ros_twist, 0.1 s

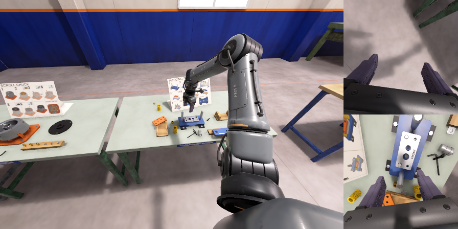R 259 -757 1050, 2 -10 -100, -73 68 -8, 67. L 503 96 843, 23 -25 -94, -36 -92 16, 94. Base. Head -73 43. Camera 184 -79 1604, 21 -70 -68, -96 -29 0

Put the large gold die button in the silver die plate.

right_twist: {linear: {x: 0.068, y: 0.030, z: 0.000}, angular: {x: -0.22, y: 0.05, z: 0.72}}
right_gripper: {position: 0.067}
left_twist: {linear: {x: 0.000, y: 0.000, z: 0.000}, angular: {x: 0.00, y: 0.00, z: 0.00}}
left_gripper: {position: 0.094}
cmd_vel: {linear: {x: 0.000, y: 0.000}, angular: {z: 0.00}}
head: {pan: 0.00, tilt: 0.00}
